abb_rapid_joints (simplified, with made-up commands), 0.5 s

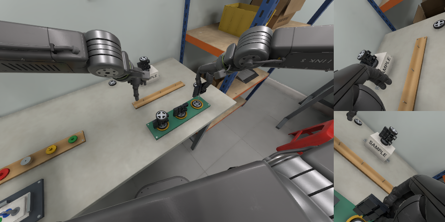R joints -15 115 24 133 -93 49 -137, 432 -244 925, 0 0 -100, 95 30 0, 7, tips 13 28 104, 20 47 105, 6 49 105, -8 36 47, -18 35 42. L joints 124 27 -109 118 79 -61 76, 463 -1 933, 0 0 -100, -93 36 0, 74, tips 12 4 104, 20 -82 105, 6 -83 106, -9 -34 55, -18 -33 50. Torso joints 561. Base. Camera 125 -20 1223, 59 -15 -80, -25 -97 0
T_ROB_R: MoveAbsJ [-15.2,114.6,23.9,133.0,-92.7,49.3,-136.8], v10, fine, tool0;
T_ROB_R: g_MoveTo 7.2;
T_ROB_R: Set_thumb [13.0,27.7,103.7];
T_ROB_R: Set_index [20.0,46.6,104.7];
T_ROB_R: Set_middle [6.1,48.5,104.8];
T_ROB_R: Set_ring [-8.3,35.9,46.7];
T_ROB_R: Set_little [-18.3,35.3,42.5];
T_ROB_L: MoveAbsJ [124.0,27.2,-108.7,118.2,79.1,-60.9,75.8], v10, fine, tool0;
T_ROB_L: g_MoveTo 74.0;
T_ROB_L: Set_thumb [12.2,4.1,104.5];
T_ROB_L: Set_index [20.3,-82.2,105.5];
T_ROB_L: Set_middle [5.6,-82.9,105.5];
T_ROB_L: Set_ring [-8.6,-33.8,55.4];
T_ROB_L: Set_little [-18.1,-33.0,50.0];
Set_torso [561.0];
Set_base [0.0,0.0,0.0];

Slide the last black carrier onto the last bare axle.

T_ROB_R: MoveAbsJ [-14.1,112.2,22.0,135.3,-99.0,49.0,-134.7], v20, fine, tool0;
T_ROB_R: g_MoveTo 0.0;
T_ROB_R: Set_thumb [14.7,44.4,97.3];
T_ROB_R: Set_index [18.2,38.4,101.4];
T_ROB_R: Set_middle [4.7,40.4,100.9];
T_ROB_R: Set_ring [-8.4,36.1,46.5];
T_ROB_R: Set_little [-18.1,35.4,42.5];
T_ROB_L: MoveAbsJ [124.0,27.3,-108.8,118.3,79.0,-60.9,75.9], v10, fine, tool0;
T_ROB_L: Set_thumb [12.3,4.5,104.5];
T_ROB_L: Set_index [20.3,-82.4,105.4];
T_ROB_L: Set_middle [5.6,-83.1,105.5];
T_ROB_L: Set_ring [-8.2,-33.6,55.1];
T_ROB_L: Set_little [-17.8,-33.0,49.2];
Set_base [0.0,-0.1,0.0];
